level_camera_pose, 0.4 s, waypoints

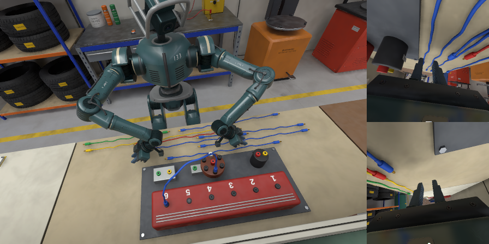R -319 765 411, -70 71 -10, 15 0 -99, 23. L 268 765 493, 70 71 8, -12 1 99, 23. Base. Camera 832, -6 76 64, 100 8 0
R420691353430571490515500401023 L567691373570571508488501599023 B500500500

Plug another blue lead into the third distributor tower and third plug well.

B500521499
